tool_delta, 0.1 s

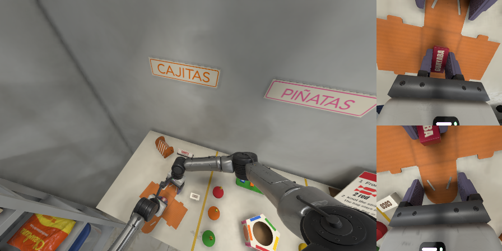R -87 842 241, -24 91 -35, -83 0 56, 75. L -144 831 157, 22 92 32, 83 0 -56, 30. Base. Camera 861, 0 76 65, 100 0 0

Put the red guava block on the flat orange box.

R500500500500500500497 L498500506500500500497 B500500500
